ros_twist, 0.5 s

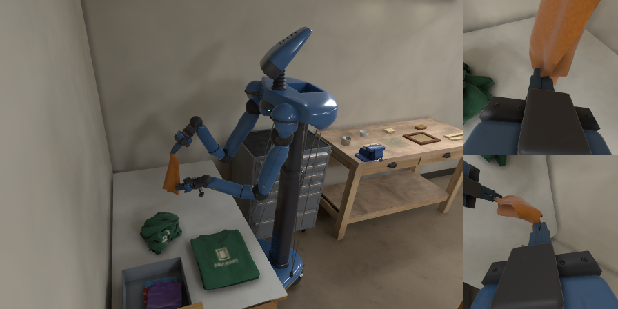R 595 -150 367, 62 1 -78, 78 -1 62, 2. L 587 -94 140, 70 -53 -47, -60 -80 -1, 6. Base. Camera 669 1450 1206, -23 -85 -48, -97 25 3

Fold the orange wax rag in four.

right_twist: {linear: {x: 0.000, y: 0.000, z: 0.000}, angular: {x: 0.00, y: 0.00, z: 0.00}}
right_gripper: {position: 0.003}
left_twist: {linear: {x: 0.000, y: 0.000, z: 0.000}, angular: {x: 0.00, y: 0.00, z: 0.00}}
left_gripper: {position: 0.005}
cmd_vel: {linear: {x: 0.000, y: 0.000}, angular: {z: 0.000}}
